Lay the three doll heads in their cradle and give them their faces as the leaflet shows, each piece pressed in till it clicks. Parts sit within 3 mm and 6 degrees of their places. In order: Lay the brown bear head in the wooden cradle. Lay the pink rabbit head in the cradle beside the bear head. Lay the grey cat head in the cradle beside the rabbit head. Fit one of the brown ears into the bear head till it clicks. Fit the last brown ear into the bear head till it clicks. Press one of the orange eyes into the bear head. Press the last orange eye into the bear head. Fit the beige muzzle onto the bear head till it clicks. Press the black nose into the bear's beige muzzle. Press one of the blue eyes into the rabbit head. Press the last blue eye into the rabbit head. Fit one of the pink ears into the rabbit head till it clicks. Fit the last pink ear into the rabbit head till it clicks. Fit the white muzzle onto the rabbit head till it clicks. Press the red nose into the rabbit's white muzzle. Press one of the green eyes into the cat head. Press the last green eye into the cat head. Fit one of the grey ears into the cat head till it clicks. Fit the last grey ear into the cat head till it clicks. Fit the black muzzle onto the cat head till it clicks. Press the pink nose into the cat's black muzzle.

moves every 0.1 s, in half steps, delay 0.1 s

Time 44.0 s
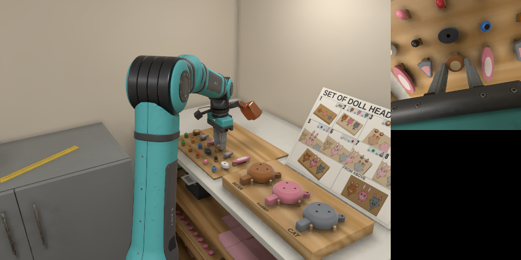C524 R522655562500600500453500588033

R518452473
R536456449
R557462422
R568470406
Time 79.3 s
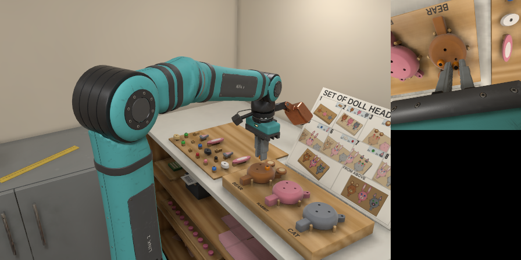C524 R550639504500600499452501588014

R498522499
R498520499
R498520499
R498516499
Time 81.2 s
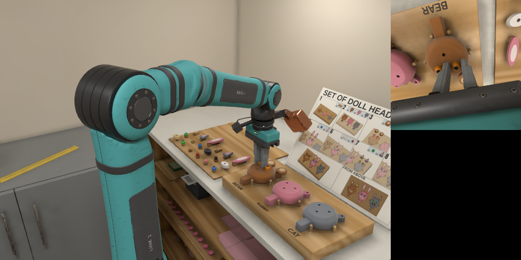C524 R550643504500600500452500588021

R498464499
R489464509
R472470529
R450486555500500500526
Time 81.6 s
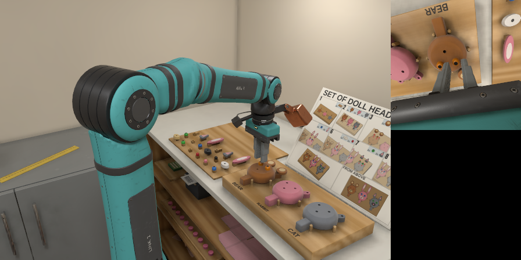C524 R549638505500600500452500588021

R433502577
R423512589
R419516594
R418514595
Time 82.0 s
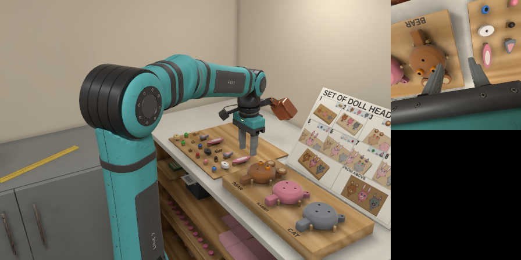C524 R538638519500600499452501588047

R418516595
R416514597
R415516596502502501500
R416516594
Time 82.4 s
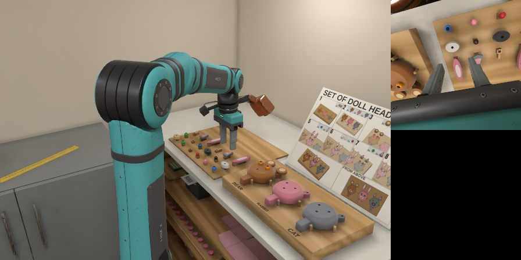C524 R523642537501600499452501588047

R418516595
R418516595
R418516595
R418516595
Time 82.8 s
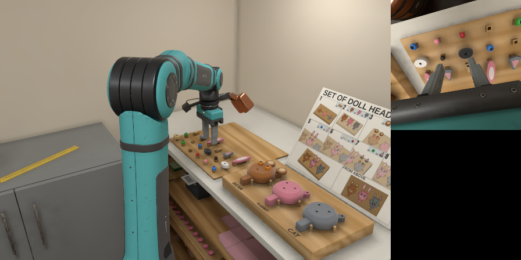C524 R508645554501600499453501588047

R418516595
R416514597
R416516597
R419516594
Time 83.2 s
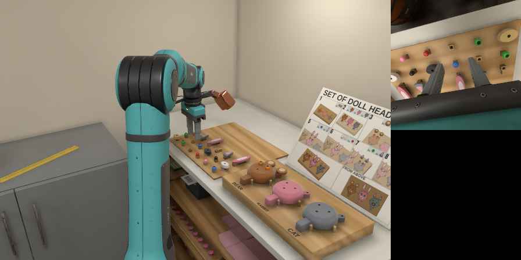C524 R494648572500600499453501588047

R423516589
R437516573
R457518550
R475516526
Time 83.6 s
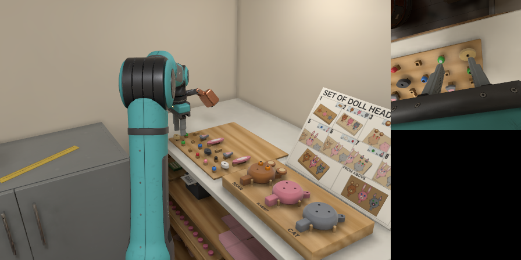C524 R481652587500600499453501588047

hold
R496500502
hold
hold
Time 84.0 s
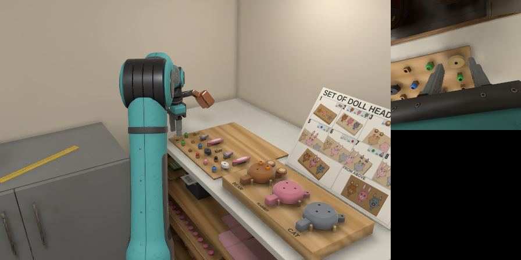C524 R479653590500600500453500588047

R498508499
R500518497
R500524497500502500500
R500524497
hold
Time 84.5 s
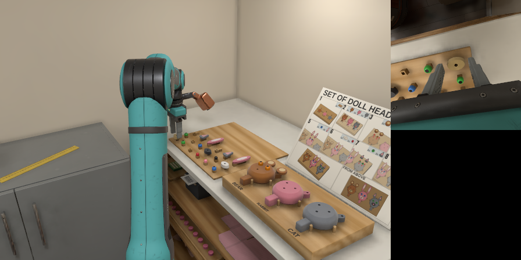C524 R479657590500600500454500589047

R498506499
hold
hold
R500498497500500500493
hold
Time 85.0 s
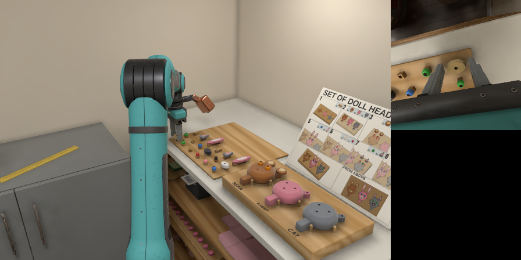C524 R479659590500600500454500589047

R500498497500500500493
R498496499501500498493
R498496499501500498493
hold
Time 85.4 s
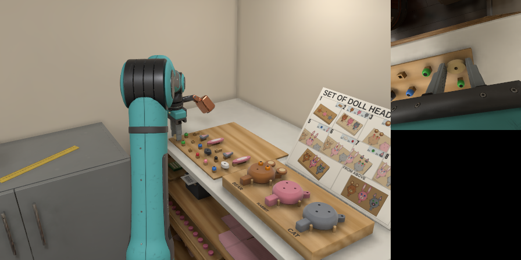C524 R479659590500600500454500589037

R500492497500500500493
R500482497500500500504
R500468497
R498456499
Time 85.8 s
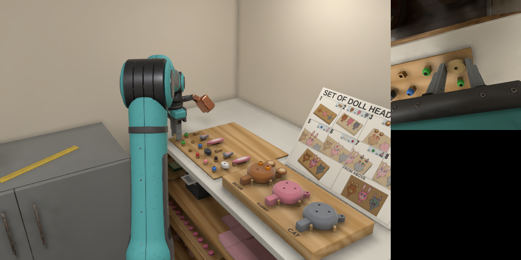C524 R479657590500600500454500589037

R507452485
R524454463
R546460434
R562470413
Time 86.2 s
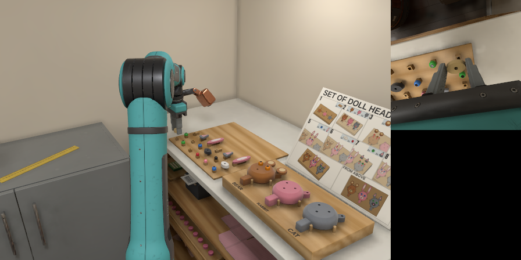C524 R482649586500600500454500589037

R571476400
R575480395
R576480394
R576480394498498499500
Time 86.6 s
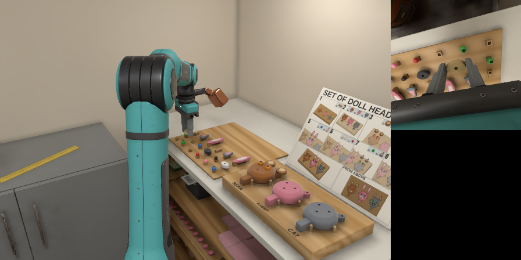C524 R494646569500600500454500589037

R575480395
R575480395
R575480395
R576478394
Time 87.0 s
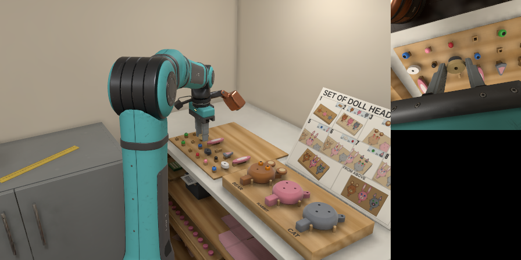C524 R508642550500600500453500588037

R576480394
R576480394
R576480394
R576478394
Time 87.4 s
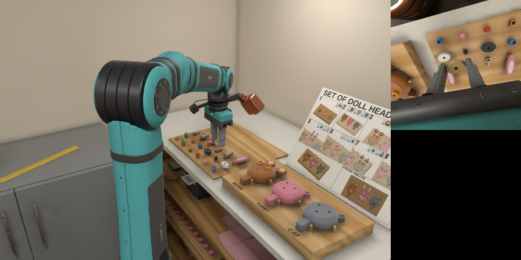C524 R522639531500600500453500588037

R576478394
R576480394498498499500
R575480395
R573482400
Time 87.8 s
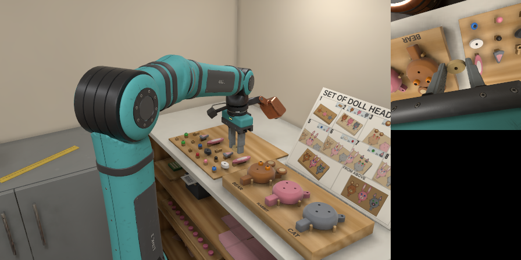C524 R536636512500600500453500588037

R560488415
R544498440
R524504466
hold
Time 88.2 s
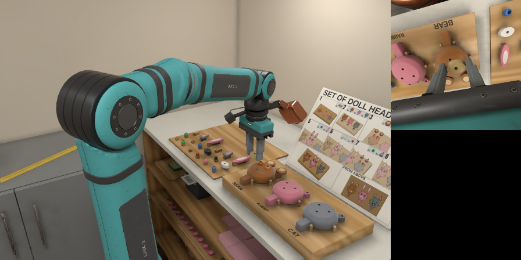C524 R546635498500600500452500588037

hold
hold
R498498499
hold
R498504499
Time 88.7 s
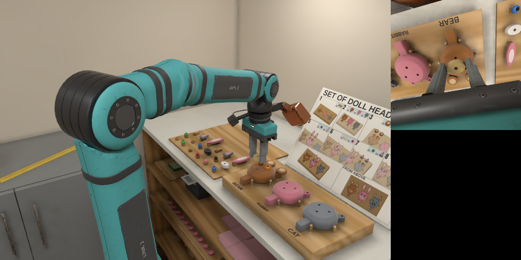C524 R547635497500600500452501588037

R498514499
R500522497502502501500
R500528497
R498528499
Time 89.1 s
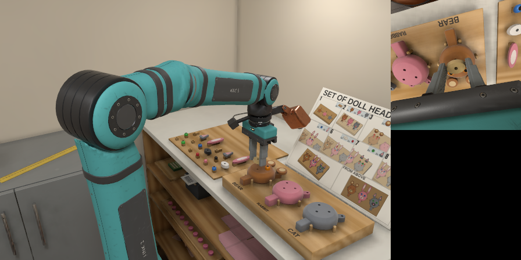C524 R547639497500600500453500588037

R498524499
R497520497
R497516497
R498512499
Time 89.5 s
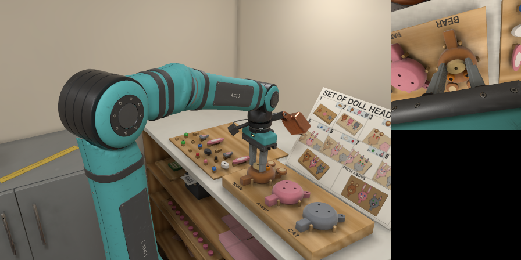C524 R547643497500600500453500588037

R500506500
R498502499
R498500499
R498498499
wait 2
R498498499498500499510
R498498499498500499506
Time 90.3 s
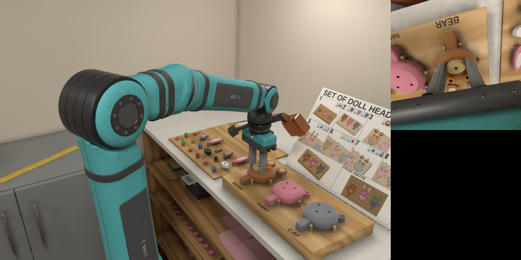C524 R547644497500600500453500588038

hold
hold
R498488499
R498472499
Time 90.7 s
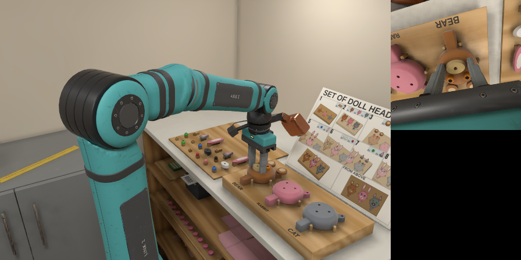C524 R546644497500600499453501588043

R498466499
R500474497
hold
R500500497
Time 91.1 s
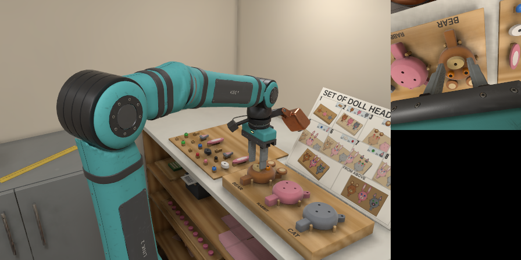C524 R546639497500600499453501588043

hold
R498502499501500498460
R500500500501500498460
R498498499502500501460
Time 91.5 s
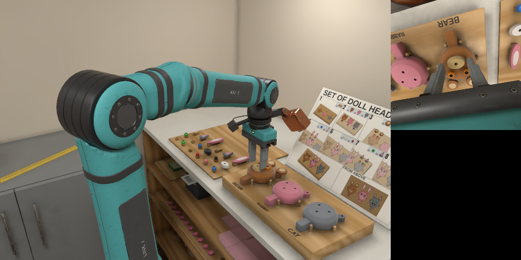C524 R547640497500600500453500588030

R498498499502500501480
R498498499500500500500
hold
R498502499
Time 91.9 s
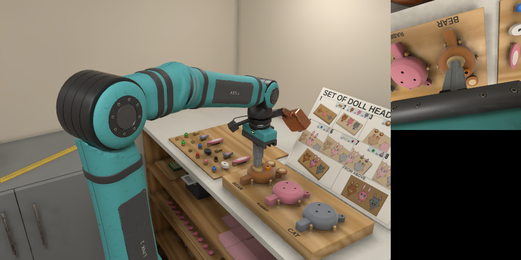C524 R547640497500600500453500588000

R500512497
R500520497
R498520499
R498518499
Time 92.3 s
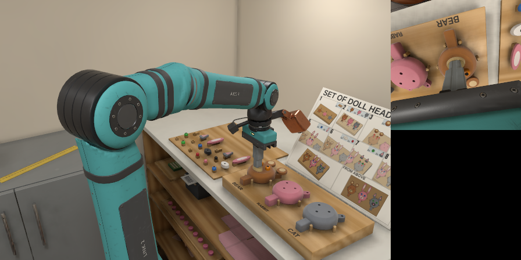C524 R547641497500600500453500588000

R498520499
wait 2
R498510499
R498500499
R498484499
R496470502
R482466521
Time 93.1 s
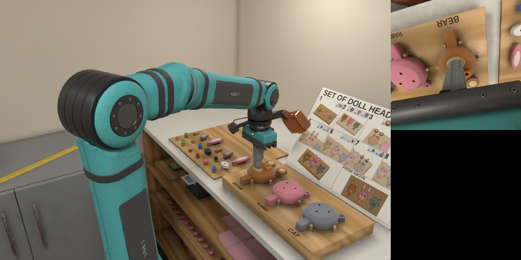C524 R547640497500600500453500588000

R465480547500500500522
R449502575
R436520593
R429530600
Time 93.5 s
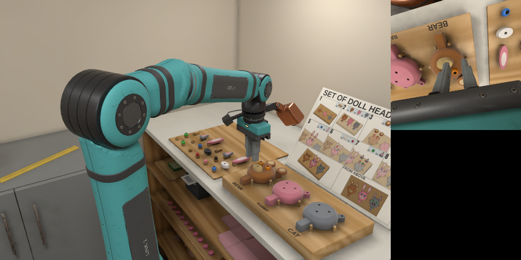C524 R540638507500600499453501588022

R428534602
R428536602
R428536602
R431536599
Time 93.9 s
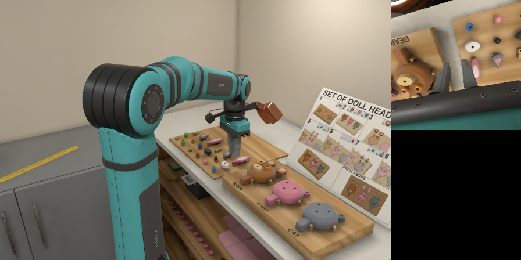C524 R528645525500600499453501588022

R439534590
R454532566
R470528540
R484516518
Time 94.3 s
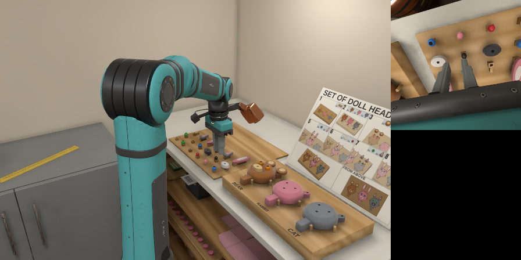C524 R518651540500600499453501588022

hold
hold
hold
R500508497
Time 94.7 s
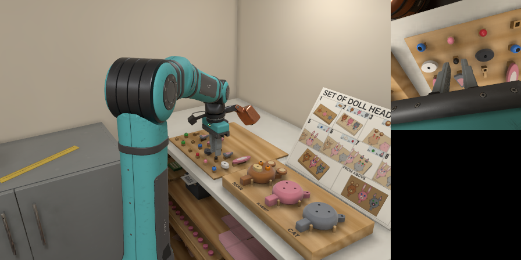C524 R517653542500600500453500588022

R500518497
R498524499
R498524499
hold
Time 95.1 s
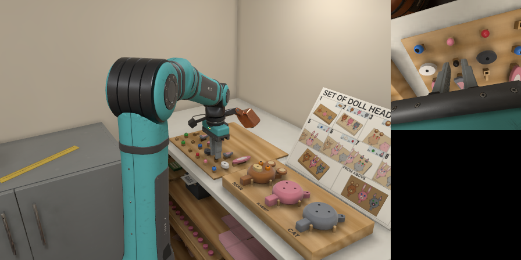C524 R517657542500600500453500588022

R500506497
hold
hold
hold
R498496499500500500493
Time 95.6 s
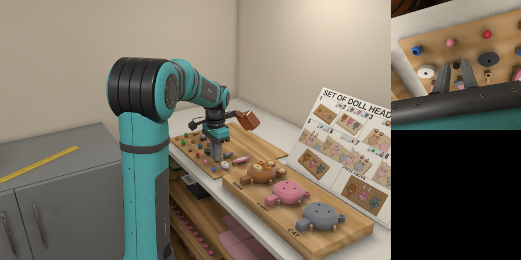C524 R517658542500600500453500588022

hold
R498498499501500498494
hold
R500498497500500500496
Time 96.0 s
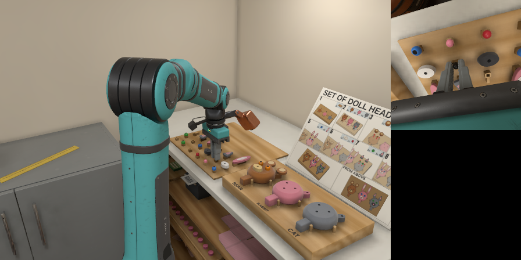C524 R517658542500600500453500588011

hold
R498498499500500500496
R498498499500500500504
R498492499
R500482497
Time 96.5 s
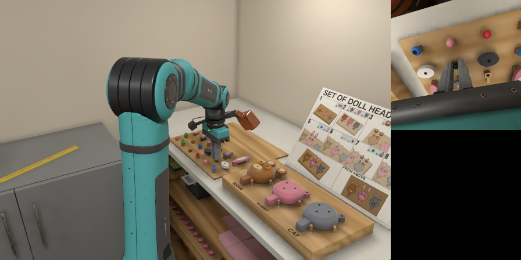C524 R517658542500600500453500588011

R500468497
R498456499
R506450487
R521450463
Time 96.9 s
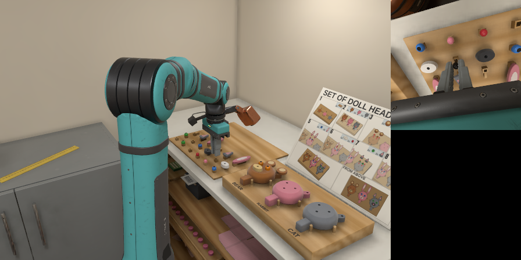C524 R517651542500600500453500588011

R542452436
R556458414
R564462402
R566464396
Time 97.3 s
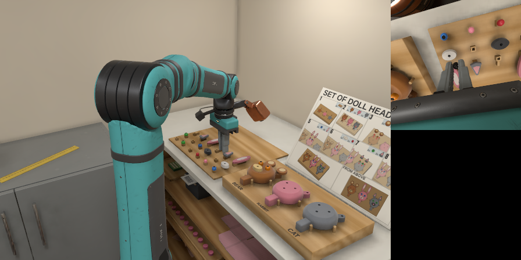C524 R526644528499600500453500588011

R567464394
R569464396
R568466397498498499500
R565468400
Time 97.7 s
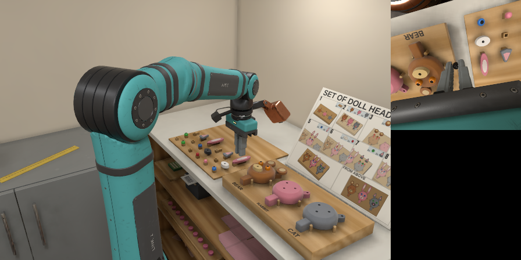C524 R538638510499600500453499588011

R553476417
R538490438
R523500464
hold
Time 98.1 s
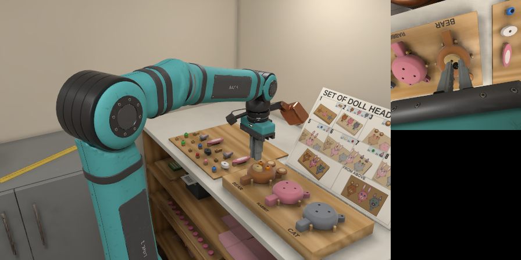C524 R546635498500600500452500588011

hold
hold
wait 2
R500508497
R500518497
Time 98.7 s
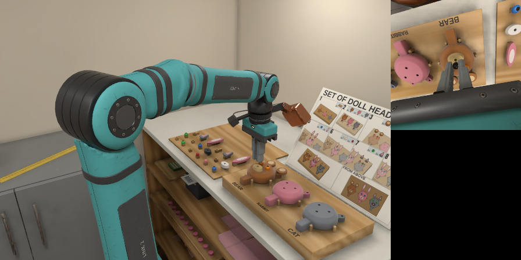C524 R547636497500600500452500588011

R500522497
R498520499
R497516497
R498516499
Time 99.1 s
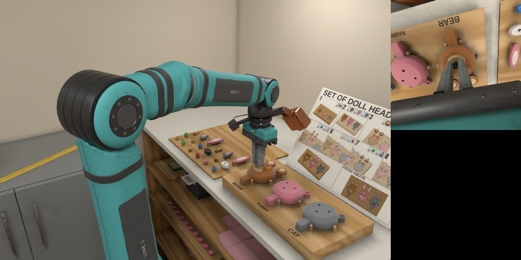C524 R547640497500600499452500588011

R498516499
R498516499
R498516499
hold
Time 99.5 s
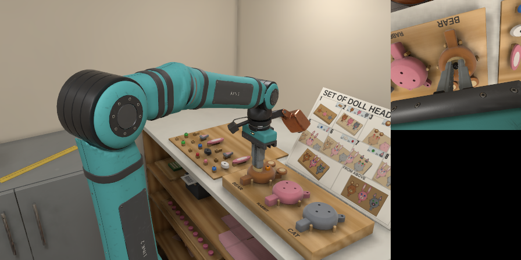C524 R547641497500600500452500588011

R498506499
R498500499
hold
R498498499
hold
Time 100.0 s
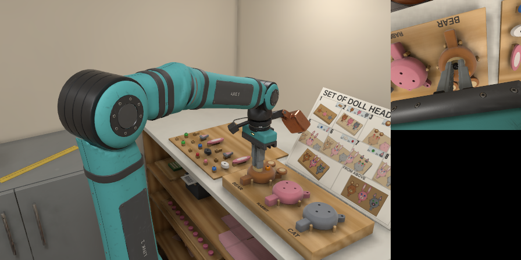C524 R547641497500600499452500588011

hold
R498498499501500498510
R498498499501500498506
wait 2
R498494499
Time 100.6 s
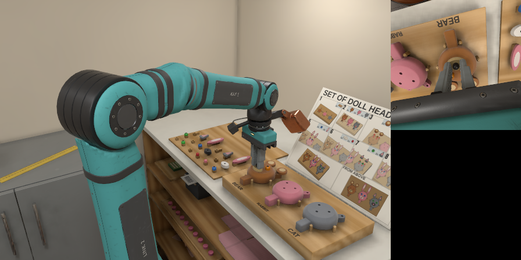C524 R547641497500600500452500588017

R498484499
R498474499
R498464499
R486466507
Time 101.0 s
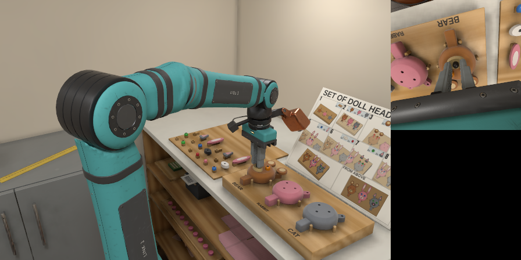C524 R547639497500600500452500588017

R465476525
R440498546500500500509
R420522563
R409542572
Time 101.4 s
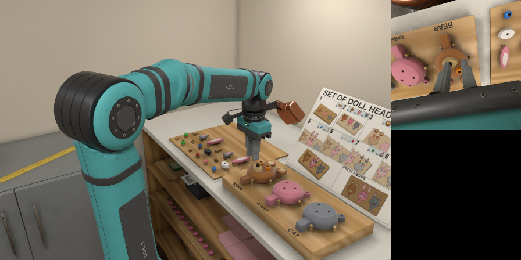C524 R540636503501600500452500588026

R403552575
R405556574502502501500
R407554571
R423550558
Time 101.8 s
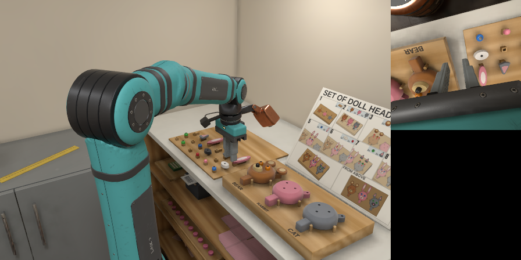C524 R523645516501600500453501588026

R446542541
R470528522
R488514508
hold
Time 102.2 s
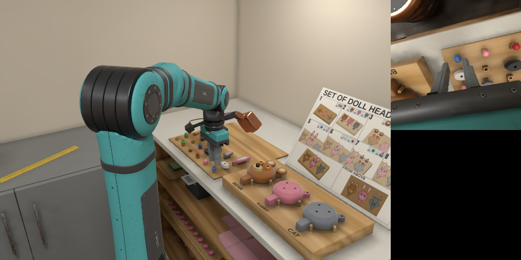C524 R514653524501600500453501588026

hold
hold
R498508499
R498518499
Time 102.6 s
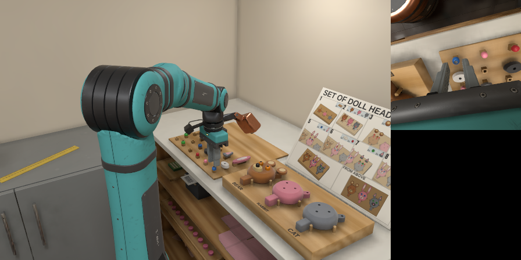C524 R514653524500600500453500588026

R498526499
R500524497
R500514497
hold
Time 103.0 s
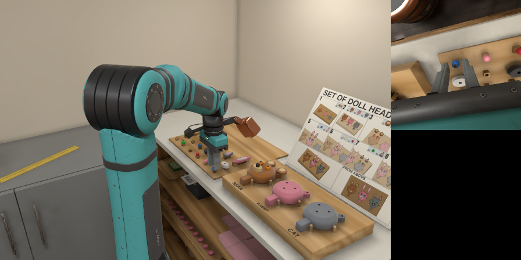C524 R514657524500600500453500588026

R498500499
hold
hold
R498498499500500500493
hold
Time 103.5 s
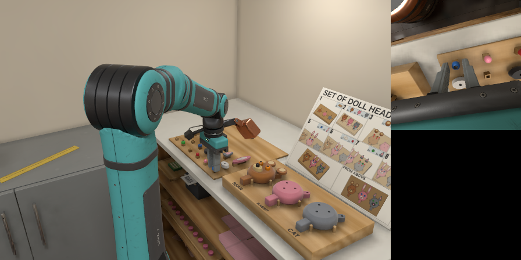C524 R514658524500600500453500588022

R500496497500500500493
R500496497500500500493
R498496496500500500494
R497498497
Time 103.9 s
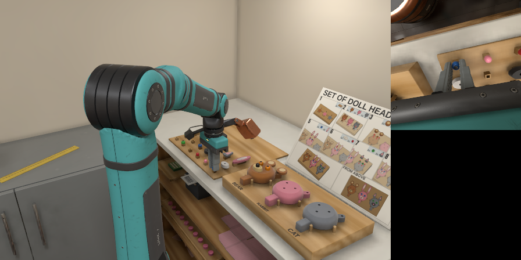C524 R514658523500600500453500588015

R498496499500500500494
R498488499500500500504
R498476499
R500462497
R502452494
